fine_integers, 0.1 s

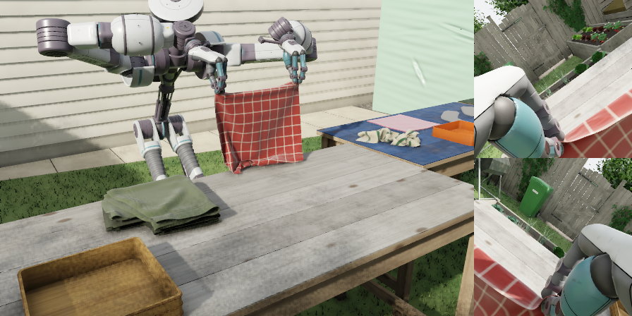R 694 -83 1119, 28 6 -96, 94 19 29, 0, tips 21 40 152, 29 54 152, 7 52 150. L 688 264 1120, 28 -4 -96, -95 13 -28, 0, tips 19 -41 153, 29 -53 152, 7 -56 153. Base. Camera 2004 -803 1383, -81 48 -33, 52 86 -2
69365,-8313,111861,18608,22724,3323,0,2101,4030,15235,2916,5444,15197,707,5217,14969,68799,26444,111990,-19362,22093,-3197,0,1917,-4136,15303,2891,-5344,15154,722,-5626,15256,0,0,0

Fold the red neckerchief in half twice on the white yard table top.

67315,-8853,114549,19125,22773,2628,0,2509,6636,14207,2872,4179,14552,695,5081,14885,66792,25930,114837,-19689,22299,-2584,0,2510,-7211,14086,2852,-4086,14540,658,-5071,14985,5,2,0
